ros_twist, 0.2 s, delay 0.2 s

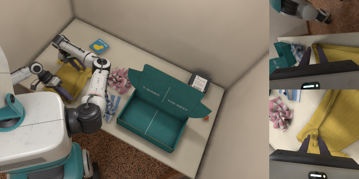R 543 -226 38, -6 -34 -94, 17 92 -34, 36. L 343 -133 28, -42 -50 -76, 49 58 -65, 30. Base. Camera -235 -266 1179, 44 -20 -88, -23 -97 11

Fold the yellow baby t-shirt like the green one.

right_twist: {linear: {x: -0.003, y: -0.009, z: 0.002}, angular: {x: 0.00, y: 0.00, z: 0.00}}
right_gripper: {position: 0.036}
left_twist: {linear: {x: -0.009, y: -0.006, z: 0.006}, angular: {x: 0.00, y: 0.00, z: 0.00}}
left_gripper: {position: 0.030}
cmd_vel: {linear: {x: 0.000, y: 0.000}, angular: {z: 0.00}}
